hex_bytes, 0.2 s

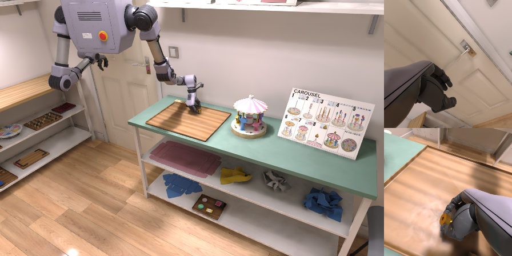R 19 860 1644, 47 88 11, -50 36 -78, 10, tips 15 29 124, 22 65 125, 5 43 71, -11 40 63, -27 37 57. L -659 580 1828, -3 92 38, -36 35 -87, 25, tips 15 -27 124, 22 -67 125, 5 -67 125, -11 -40 66, -27 -37 59. Base. Camera 885, -2 52 85, 100 4 0

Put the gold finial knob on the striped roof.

8C67CC78582E8AA866FFF7FD7E780B8008178068008007F48008007F17FF8007F1800800800800800800BD8800800800800800800800800800800800800800800800800800800
